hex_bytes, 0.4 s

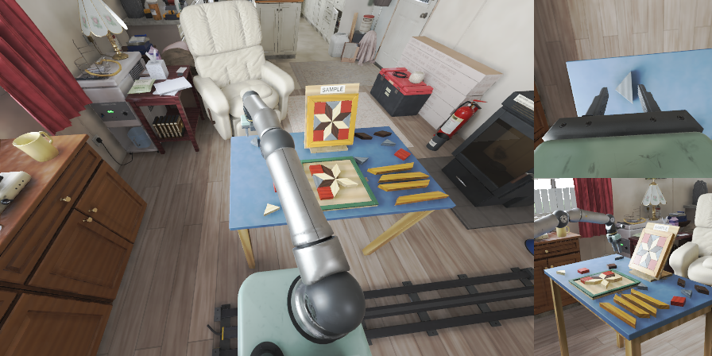R -72 626 799, -3 97 24, 99 0 11, 54. Base. Camera 689, 0 78 62, 100 0 0

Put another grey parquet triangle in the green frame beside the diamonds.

7C57FD8F9800800800833800800800
